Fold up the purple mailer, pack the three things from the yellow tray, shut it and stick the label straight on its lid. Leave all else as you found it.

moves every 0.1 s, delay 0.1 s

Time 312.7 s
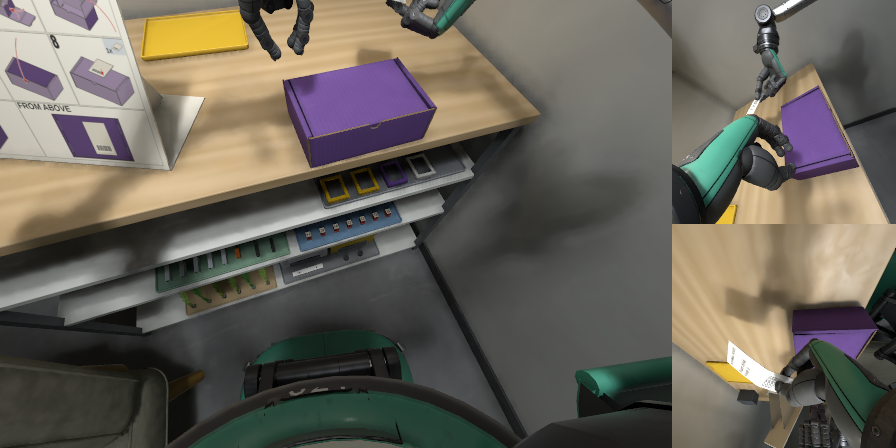C563 R525551375406505532497597476000t515541624i517551625m506545563r490543556l478541551e602538288 L486552345505600503416506446016t515469624i524438626m506438625r490460566l479461560e408547280 E493550

R501500458500481500500e511501490 L527510535498504505500
R501502460500481500500e509502491 L517508521499502503500
R501502461500481500500
R499505461500482500500
R499505466500483500500
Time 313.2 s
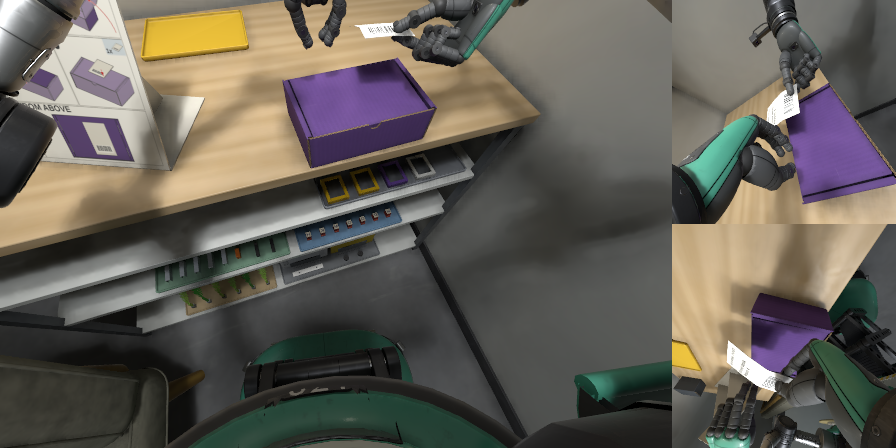C563 R525553352400505499505597477000t515541624i517551625m506545563r490543556l478541551e607538283 L495555357500600500413500451016t515469624i524438626m506438625r490460566l479461560e424541288 E493550

R500504479500489500500
R501501493
hold
hold
hold
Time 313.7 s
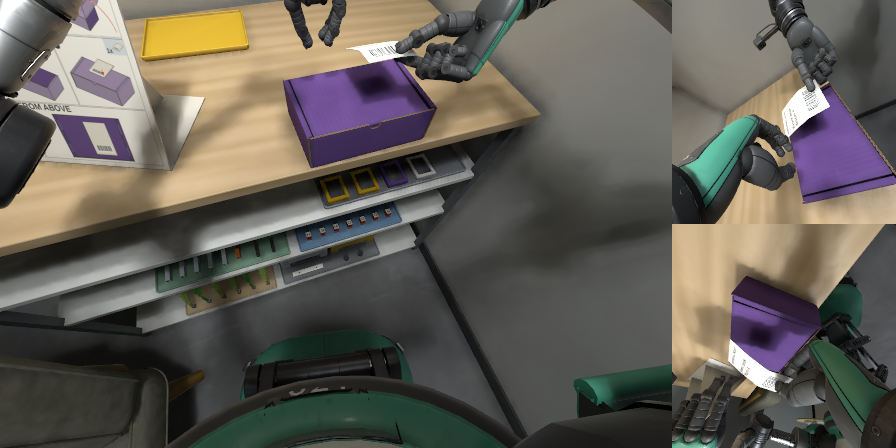C563 R526554344401505486508597478000t515541624i517551625m506545563r490543556l478541551e609539281 L495555357500600500413500450016t515469624i524438626m506438625r490460566l479461560e424541288 E493550

hold
R497502501496499499500 L512502504
R493504502492499497500 L523504508
R493505503491499497500 L527506509
R495506503491499497500 L524507508
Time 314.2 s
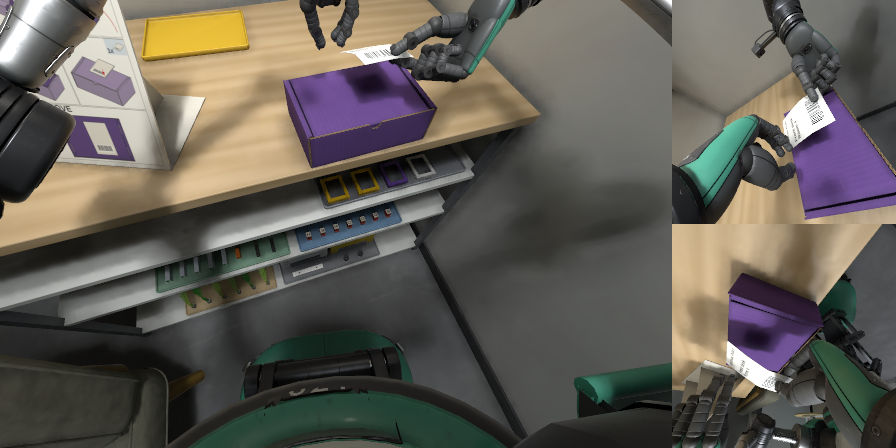C563 R524555345401506485511595470000t515541624i517551625m506545563r490543556l478541551e607539283 L501556359500600500413500450016t515469624i524438626m506438625r490460566l479461560e428540290 E493550

R497506502490499496500 L520507506
R498505501490500496500 L516508504
R499505501489500496500 L512509503
R499506501488500496500 L509510501
R499507501488500496500 L506511500
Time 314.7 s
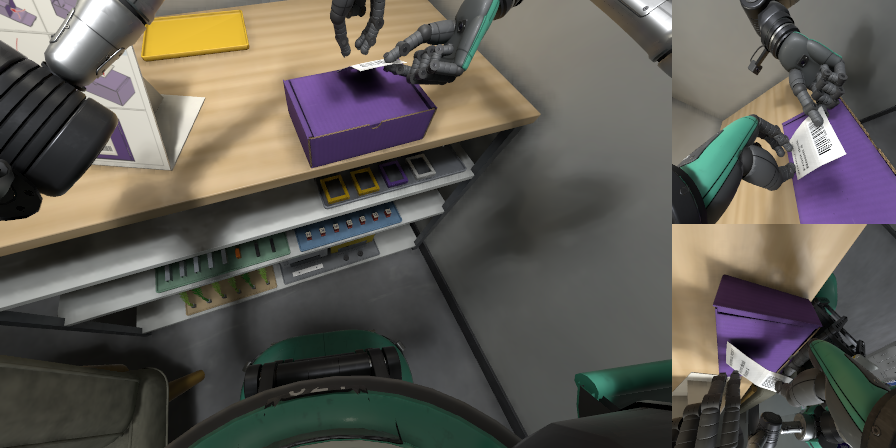C563 R523559346402510482518586453000t515541624i517551625m506545563r490543556l478541551e600540289 L510561362500600500413500450016t515469624i524438626m506438625r490460566l479461560e437540291 E493550

R499506501489500496500 L504512499
R499504500 L503512499
R499501499498500499500 L502511498
R501500499 L501510498
L501509499
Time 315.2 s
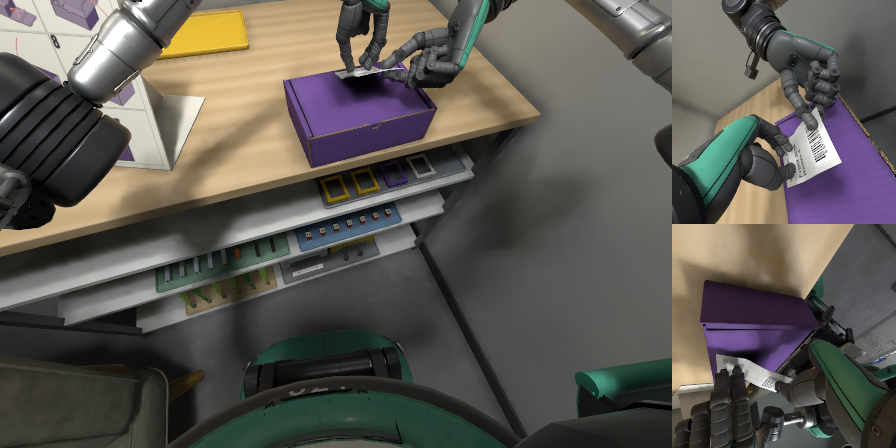C563 R522561346403512481521579442000t515541624i517551625m506545563r490543556l478541551e596540292 L512568361500600500413500450016t515469624i524438626m506438625r490460566l479461560e438543291 E493550

R500500500 L500508499
L500507499
L499505500
hold
hold
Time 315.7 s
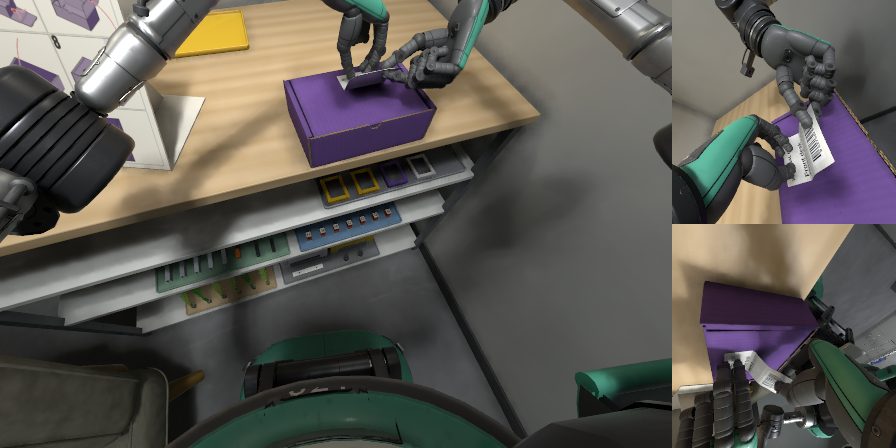C563 R522561347403512481521579442000t516541624i517551625m506545563r490543556l478541551e596540292 L513570361501600501413501450016t515469624i523439625m506438625r490460566l479461560e438545291 E493550

Rt501507498i501493498 Lt500500501
Rt499500500i500499500
Rt500499500i500501500 Li501499500
Rt500498500i500502500
Ri500504500
Rt500498499i499508501 Li500499500
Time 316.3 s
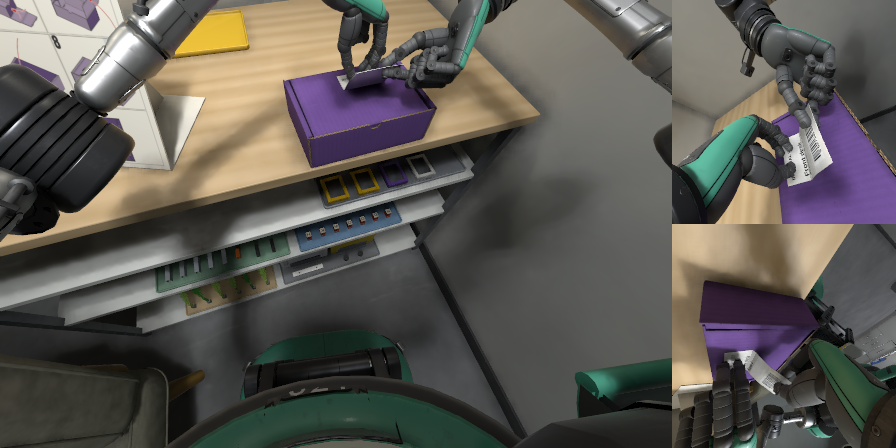C563 R522561347403512481521579442000t516538624i517551625m506545563r490543556l478541551e596540292 L513570361500600500413500450015t515468625i524438625m506438625r490460566l479461560e438545291 E493550

Rt499492499i498514499m500499504r500498504l500500502 Lt499501500
Rt499491500i498517498m500500506r500499503l500499503
Rt499494500i498517496m500500506r500498507l501498506
Ri499511498m500500503
Ri500499501m500500502r500500504l500500503 Lt499502500
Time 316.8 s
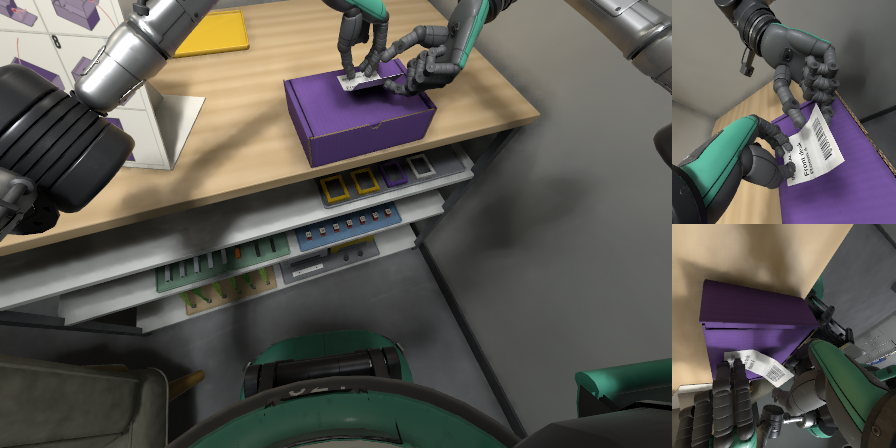C563 R522561346403512481521579442012t515530624i515569623m506544569r490541561l478540555e596540292 L513570361500600500413500450015t515468624i524438625m506438625r490460566l479461560e438545291 E493550

R500500500i500494502m500500502r500500502l500500502
R500500499t500500501i500493502m500500502r500500502l500500502
Rm500500502
R501500499i500497500m500500502r500500502 Lm501499501
R502500498501500500500m500500502 Lt499502501
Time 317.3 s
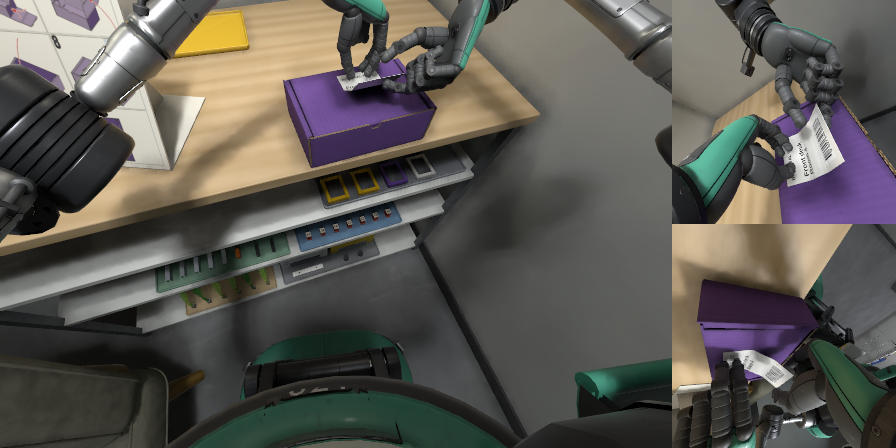C563 R523561346403512481521579442010t515530625i515565626m507544572r490541565l478539559e596540292 L513570361500600500413500450015t515468624i524438625m506438625r490460566l479461560e438545291 E493550

R503500495m500500502l501500501
R504499491501500501500
R505499488502500501500e515497489 Lm500498501
R507499486502500501500r500499500 Li499500500
R509498486503500501500
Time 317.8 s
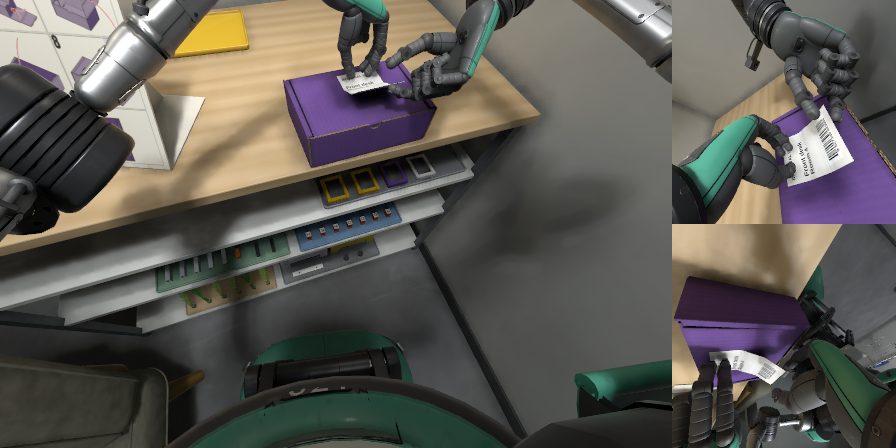C563 R525561341403512481521580444009t515530625i515564625m507544574r490541566l479539560e601540289 L513570361500600500413500450015t515468624i524437625m507438625r490460566l479461560e438545291 E493550

R511497486506500502500
R513496487508500503500 Li500501500m499498501
R517496487508499503500
R514496490507499502500 Lt499503500
R507498495
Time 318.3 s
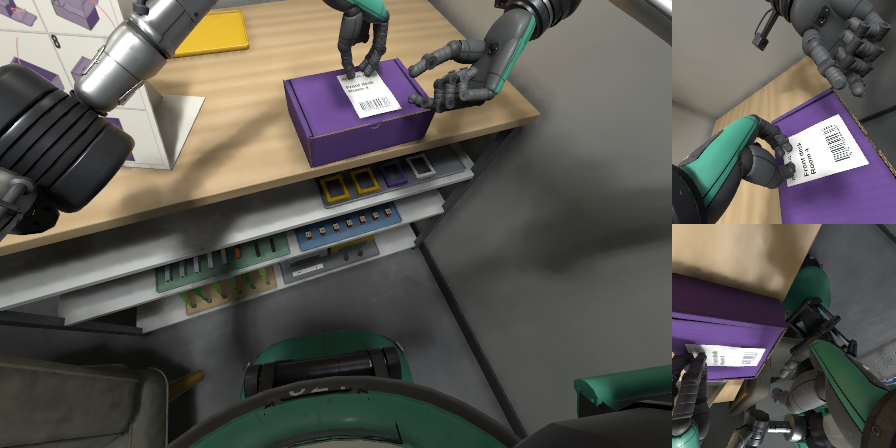C563 R532559334402510482517588455009t515530625i515564625m507544574r490540566l479539560e611539279 L513570361500600500413500450015t515468624i523438625m506438625r490460566l479461560e438545291 E493550

hold
Lm501497501
Li501499500
hold
Lt499503501
R499500501
R499500502
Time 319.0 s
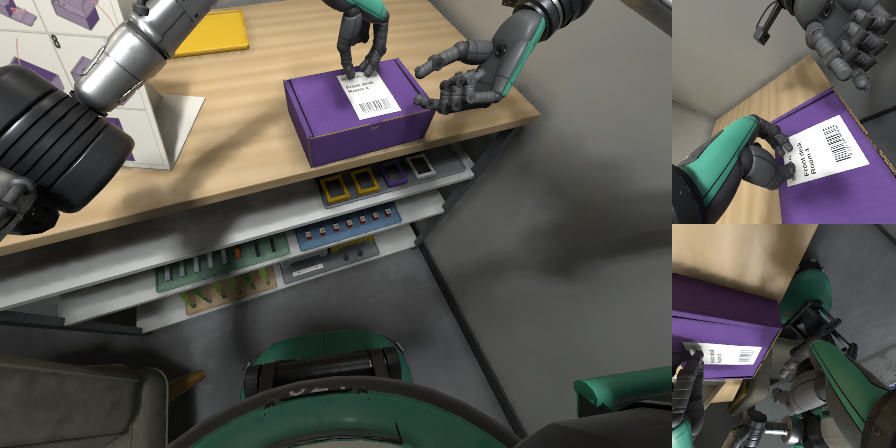C563 R533558333402510482517588456009t515530625i515564625m507544574r490540566l479539560e613538277 L513570361500600501413500450015t515468624i524438625m506438625r490460566l479461560e438545291 E493550

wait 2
R500500500
L499503500
L500500498e497497500
L501497495
L501498494
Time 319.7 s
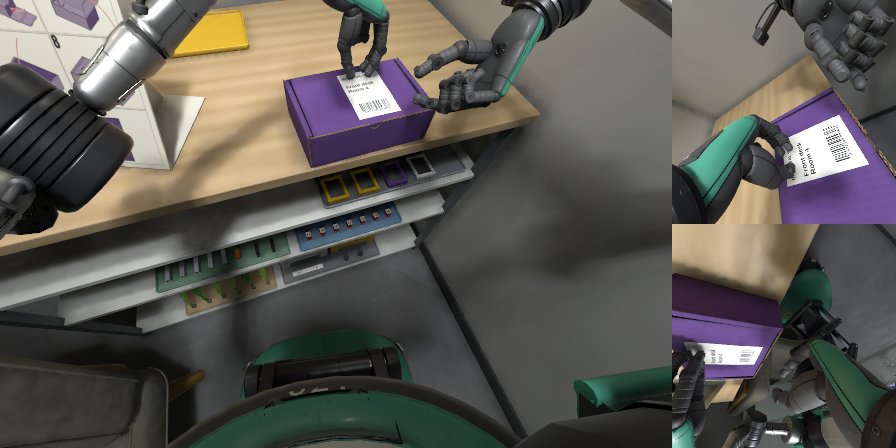C563 R532558333402510482517588456009t515530625i515564625m507544574r490540566l479539560e613538277 L513570361500600500413500450017t514469624i524438625m507437625r490460566l479461560e437545291 E493550

L502501494t501499500m500501500
L502504496t501498499
L501505498m500502499
hold
L499504500t500499500
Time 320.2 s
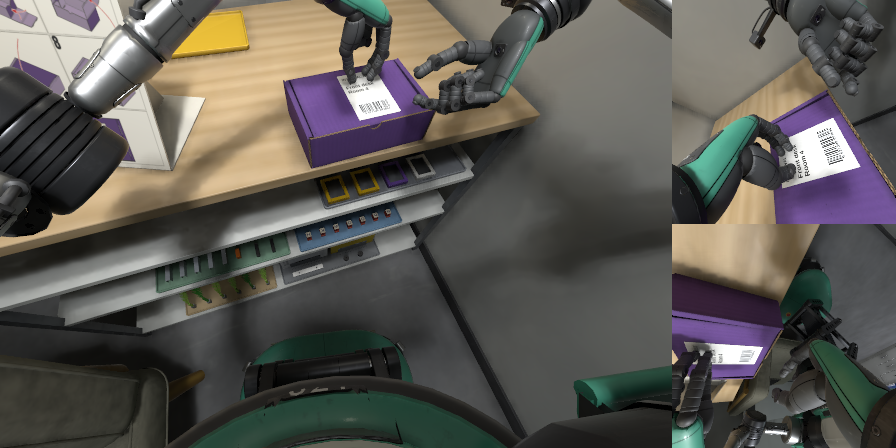C563 R532559333402510482517588456009t515530625i515564625m507544574r490540566l479539560e613538277 L514570359500600501413501450017t515470624i524438625m506437625r490460566l479461560e436546290 E493550

Lt501497500i499501500m500501500l500500499
Lt501493498i499503499m500503499r500500498l500500498
R501498502500500501500t500498500i500502500 Lt501490497i499505498m499505498r500500497l501500497
R505491508503500502500t500492500i500508500 L500499500t501492498i500504499r500500497
R509483515506500502500t500489500i500511500 L501493498t500498500i500501500m500501500r500500497l501500497
R510478518508500502500 L505492485t500507502i500497501m500496502r500500502l500500502
